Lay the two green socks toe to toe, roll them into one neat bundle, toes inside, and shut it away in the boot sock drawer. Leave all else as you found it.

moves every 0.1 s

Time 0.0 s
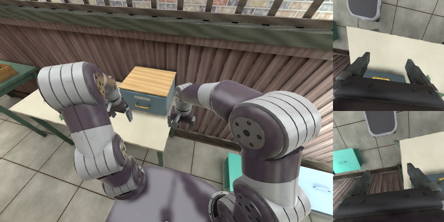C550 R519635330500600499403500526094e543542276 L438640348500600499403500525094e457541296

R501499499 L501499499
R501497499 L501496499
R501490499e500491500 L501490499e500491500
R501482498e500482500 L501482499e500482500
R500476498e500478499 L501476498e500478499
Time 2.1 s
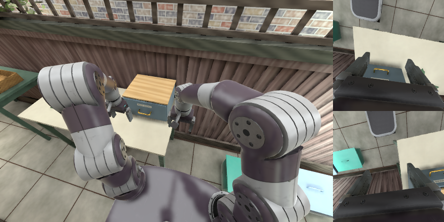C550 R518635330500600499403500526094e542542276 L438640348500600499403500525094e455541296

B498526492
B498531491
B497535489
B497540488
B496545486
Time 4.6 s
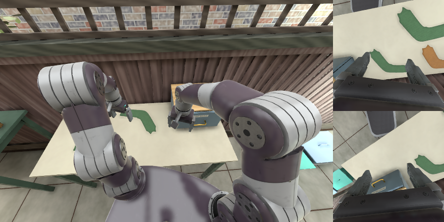C550 R519635330500600499403500526094e540542276 L438640348500600499403500525094e454541297

B496550485
B496548485
B496544486
B496539488
B497534490
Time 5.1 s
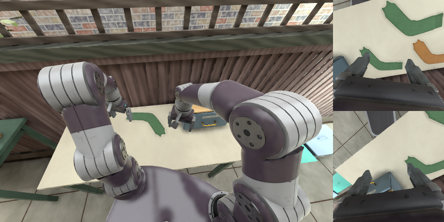C550 R519635330500600499403501526094e544542276 L439640348500600499403500525094e457541296

B498529491
B498524492
B498518494
B499514496
B499509498
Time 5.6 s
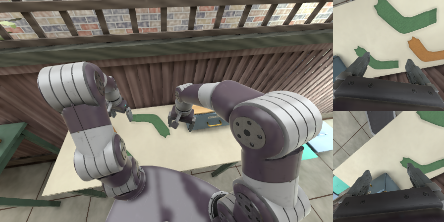C550 R519635330500600499403501526094e544542276 L439640348500600499403500525094e457541296

hold
hold
hold
hold
hold
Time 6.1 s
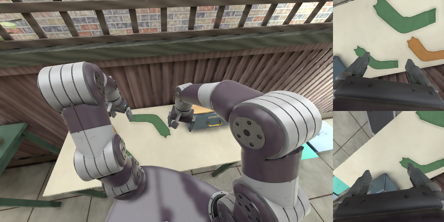C550 R519635330500600499403500526094e543542276 L438640348500600499403500525094e456541296

hold
R497506506500505500460 L497503511501498499460
R494513513501510501460 L495507525502496499460
R490521521501514501462 L492514537503495499460
R488526525501517501500 L490519544504494498479
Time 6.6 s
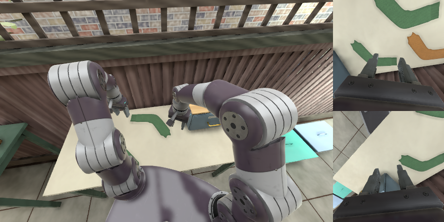C550 R516640336500600500408500538045e540546283 L436643358501600502402501520039e453545305

R488530525501519502500 L489522545504493497500
R488532524502519502500 L490525542504493498500
R490535522502516501500 L491528539505494499500
R490537520502513501500 L491531538504495499500
R490540520502511501500 L491535536503495499500
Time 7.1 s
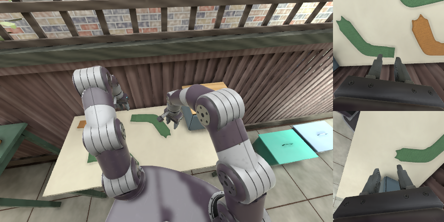C550 R509659349498600502425498566045e533559297 L430659381505600507400504509033e446561324

R491542520501510501500 L491538535503496499500
R492543518501509501500 L492541532504497499500
R492544516502508501500 L493544529504497499500
R493544514502508501500 L494545526503497499500
R494543512502508501500 L495544524503497500500
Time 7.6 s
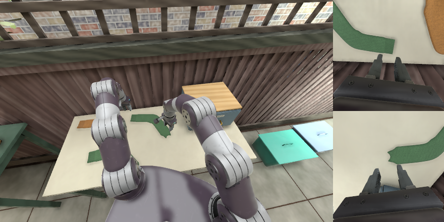C550 R505681358498600503436497577045e527579309 L425680397507599511400506503033e441585338

R495537510501506501500 L496539519503497500500
R497529506501504501500 L497530513502498500500
R499515502 L499515505
R500504499501501500500 L501503500
hold
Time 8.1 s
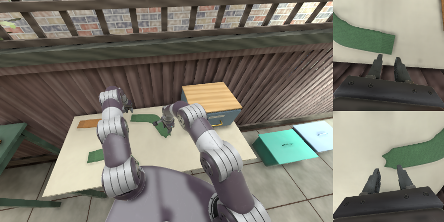C550 R503696362497600504443495582045e525590313 L423696405507599514400507500033e440599343

hold
hold
hold
R501499499
hold
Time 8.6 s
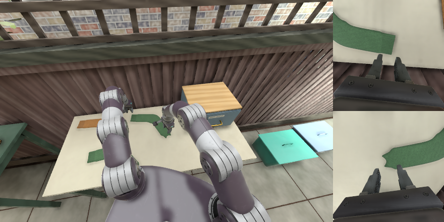C550 R503696362498600504443495582045e525591313 L423696405507599514400507500033e440599343

R501498498
hold
hold
hold
R500516499 L500515499
R500533499 L499532498
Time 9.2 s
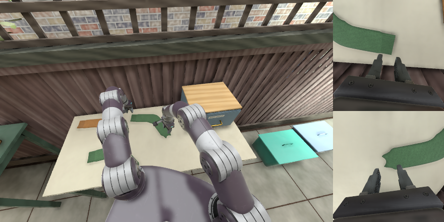C550 R503699362498600504443495582045e525593314 L423698405507599514400507500033e439602344

R499542499 L499541499
R499542499 L499542500
R500533498 L500533498
R501520498 L501519498
R501508498 L501507498
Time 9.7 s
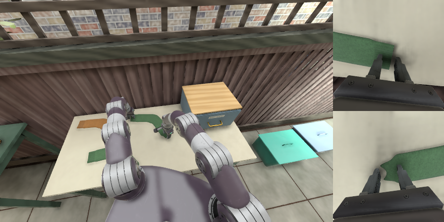C550 R502718362498600504443496582045e524609316 L423717405507599514400507500033e439619344

R501502498
L501502498
hold
R500501500501500501494 L502502498500500499496
R499501502 L504502498500500498500
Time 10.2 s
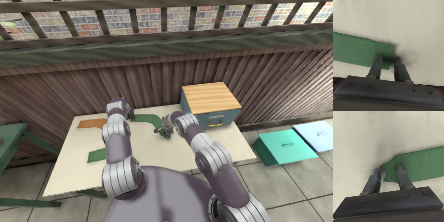C550 R502718362497600504443495582039e524609317 L422717406506599514400506500029e439620345

R496502507503500502490 L507502498500500498484
R495502508504500502490 L509502498500500497500
R494502509504501503490 L509502499500500497493
R496502505502501502490 L505502499499500498493
R498503503501500501490 L502502499499500499495
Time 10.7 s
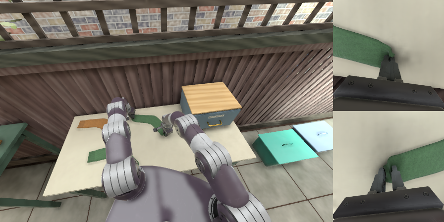C550 R500718365495600507444491582021e523611318 L425717406510599514401510500003e439620345

R499501501502500501490 L501501499
R500500500501500500494
R500500499500500500495 L501500499
R501496498 L502496498
R506478497501500500500 L509479496501500500500
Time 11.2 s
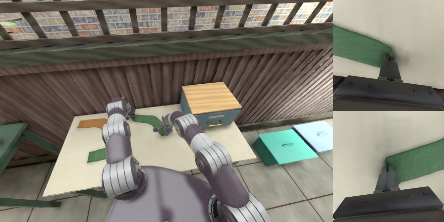C550 R500718365494600508443490582005e523610317 L426717405510599514401511500002e439619345

R512458496 L517459494
R519451493501501499500 L525451490
R526453491501501498500 L532452488500501500500
R532459489501500497500 L536458487
R537463486501501497500 L540463486500501499500
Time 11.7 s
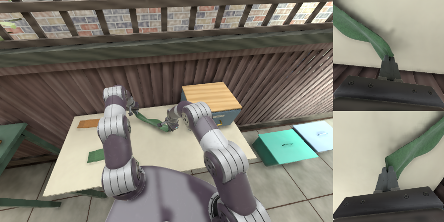C550 R511695362496599511444489582005e530585313 L440695401510598516400510501002e447591342

R541468484501501497500 L543468485
R545472482501501496500 L545471483501500499500
R548478480501501496500 L548477482
R549483479501501497500 L550483481501501499500
R550490479501501496500 L552490481
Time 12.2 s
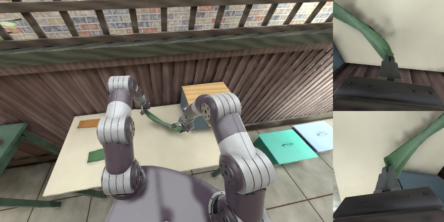C550 R535682353501599515445489583005e543568305 L464681393511598518401510502002e462574335

R551496479501501496500 L552495481
R551500480502501496500 L552500481501501499500
R551502480502501496500 L553501481
R551504480502501496500 L553503480
R550506480502501496500 L552506481501501499500
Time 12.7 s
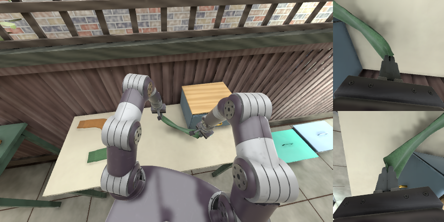C550 R559682344507598518445489583005e557564300 L490681385511598519401511502002e478570331

R549509480501501496500 L551510482
R544510482501501496500 L546511483501501499500
R527507488 L528507489
R509501495 L509502495
R501498499
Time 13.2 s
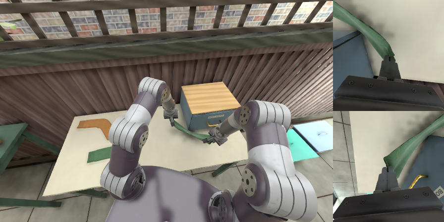C550 R579686337511597520446489583005e566567296 L510686378512597520401511504002e488573329

hold
hold
hold
hold
L500499499 B499502501
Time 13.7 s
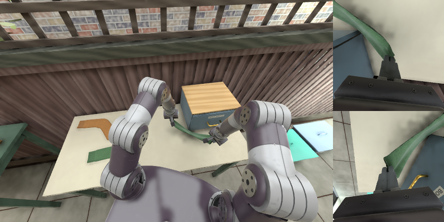C550 R579686337512597520446490583005e566567296 L511686378512597520401511504002e489573329

B497509504
R498499499 B495518508
B492528512
B488537516
B485544520
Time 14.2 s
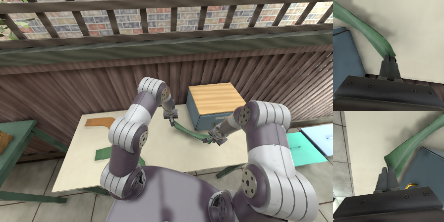C550 R578687337512597520446489583005e561567296 L510686378512597520401511504002e484573328

B483550523
B482556525
B481560526
B479562527
B479563528
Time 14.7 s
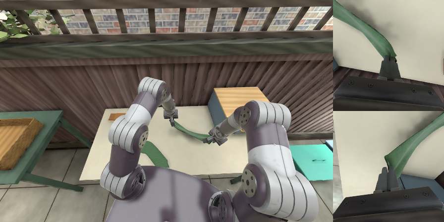C550 R579686336512597520446490583005e566567295 L511686377512597520401511504002e489573328

B479563529
B480560527
B481558526
B483553523
B485547521
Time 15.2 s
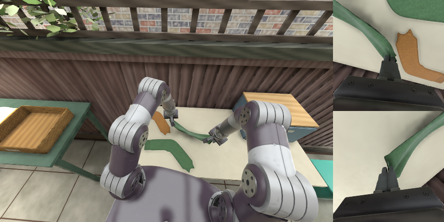C550 R580686337512597520446490583005e564567296 L511686378512597520401512504002e486573329

B487540518
B489531514
B492522510
B496513506
hold
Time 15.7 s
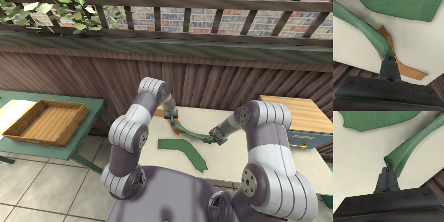C550 R580686337512597520446490583005e567567296 L512686378512597520401512504002e490573329

hold
hold
hold
hold
hold
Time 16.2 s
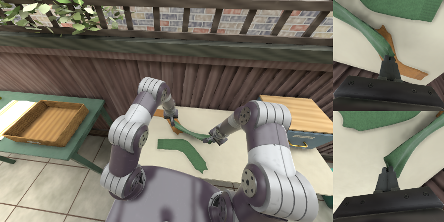C550 R579686337512597520446490583005e566567296 L511686378512597520401511504002e489573329

hold
hold
hold
hold
hold
hold
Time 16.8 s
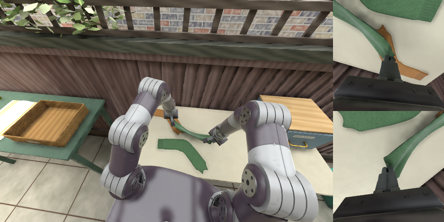C550 R579686337512597520446490583005e566567296 L511686378512597520401511504002e489573329

hold
R493517487498500501500 L493516487498500501500
R486533474497501502500 L487533475496500502500
R482534469496501503500 L483534470496500503500
R481527468495500503500 L480527469495500504500
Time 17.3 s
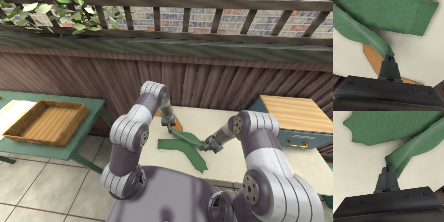C550 R573699326509599514447492584005e564576294 L505698368509599515400508504002e490578331

R481523466495499503500 L479523468495500504500
R481522465494499504500 L478522467494500503500
R481520465494500504500 L477519466494500503500
R480520464494500504500 L477519467494500504500
R482521467495500504500 L479522469494500504500
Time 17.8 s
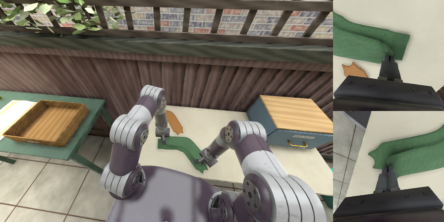C550 R563711308503600504447498585005e561584292 L494710350502600504400502503002e488584333

R486523472495500503500 L482523474495500503500
R492515483497500502500 L489515484
R497504494499500501522 L496504494499500501524
hold
R500498499 L500498499500500500500
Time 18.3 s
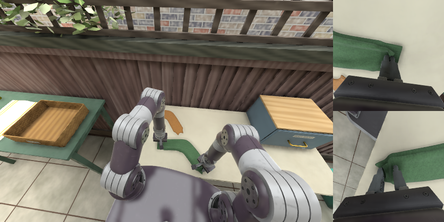C550 R560716302500600500447500585027e559590293 L490716344500600500400500503002e487589335

hold
R500495500 L500495499
R500478500 L500478499
R502461500500501500512 L503462499500501500500
R511458502500508500500 L518469496500506501500
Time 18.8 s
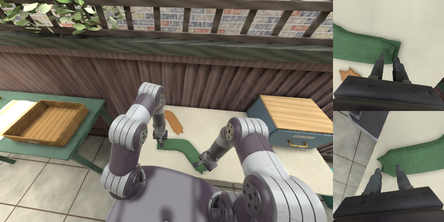C550 R562704302500600500449500586039e560580292 L492705344500600500400500505026e487581332

R521464506500516500500 L535484493500511501500
R527467509500519500500 L546491491501515501500
R527469509499519500500 L549492490501517501500
R520477506499514500500 L537494490500513501500
R512485503500508500500 L523496493500508500500
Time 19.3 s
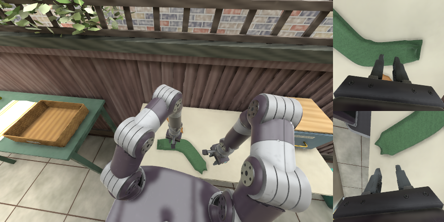C550 R573689307500600500476500597039e569563298 L512701340497600501404497530026e501577323

R507488502500506499500 L515497494500506499500
R506489503500506499500e501495499 L514498494500506499500e511499497
R507490503500506500500 L514498495500505500500
R509489503500505500500 L514498495500505500500
R511487503500507500500 L519498494500507500529
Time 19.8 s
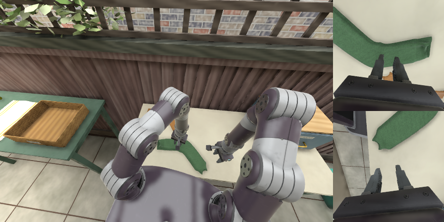C550 R578684309501600500487500599039e573558298 L521701338498600502408497540026e507577320

R517478505500513500500 L532498488501512500500
R523469508500517500500 L542498481501517501500
R526465508500519500500 L545498474501518501500
R527465509500519500500 L543500468500517501500
R526466509500519500500 L539501464500516500500
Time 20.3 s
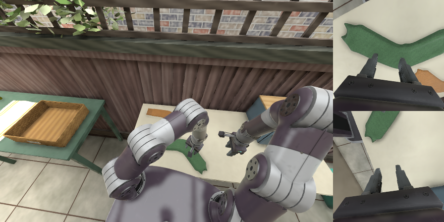C550 R591667314500600501519500598039e575548287 L544701326496600504425494565055e520580309

R526466510500520500500 L535501460500516500500
R526466510499519499500 L531502456500515500500
R526466509499519499500 L527503455500514500500
R526466509500519499500 L524504458500513500500
R522471507500517500500 L518503465500510500500
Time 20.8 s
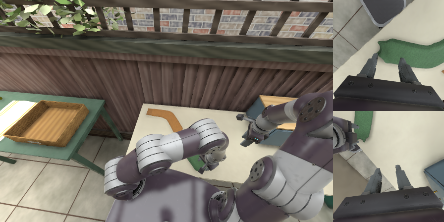C550 R605649319500600501553500585039e576544278 L560703304496600507445492583055e531583291

R512484504499510500500 L509501480
R503495501 L501500494499501499500
R499498501500500499500
hold
R499499499
